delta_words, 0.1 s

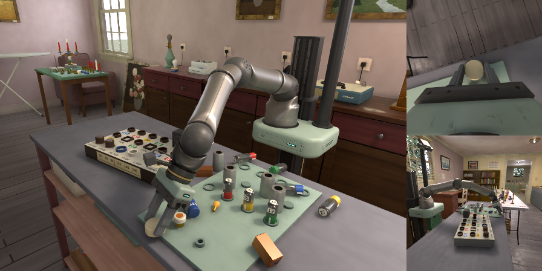R -106 429 502, -43 86 -28, -54 0 84, 46. Base. Camera 460, 1 37 93, 100 -2 0

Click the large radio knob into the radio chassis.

R left 1 up 10 away 10 tipaway 0 close 10
